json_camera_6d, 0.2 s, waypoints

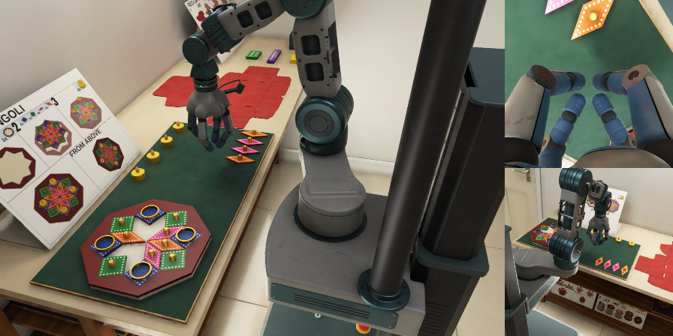R -110 -72 1065, 4 81 58, -27 57 -77, 19, tips 0 -19 158, 19 0 157, 0 19 158, -19 0 158. Base. Camera 665, -4 -81 -59
{"arm": {"position": [-0.110, -0.072, 1.065], "rotation": [0.961, 0.132, -0.242, -0.273, 0.570, -0.775], "gripper": 0.019, "thumb": [0.000, -0.019, 0.158], "index": [0.019, 0.000, 0.157], "middle": [0.000, 0.019, 0.158], "ring": [-0.019, 0.000, 0.158]}, "base": [0.000, 0.000, 0.000]}

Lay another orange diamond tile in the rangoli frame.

{"arm": {"position": [-0.079, -0.101, 1.102], "rotation": [0.961, 0.132, -0.243, -0.274, 0.575, -0.771], "gripper": 0.019, "thumb": [0.000, -0.019, 0.157], "index": [0.019, 0.000, 0.157], "middle": [0.000, 0.019, 0.157], "ring": [-0.019, 0.000, 0.158]}, "base": [0.000, 0.000, 0.000]}
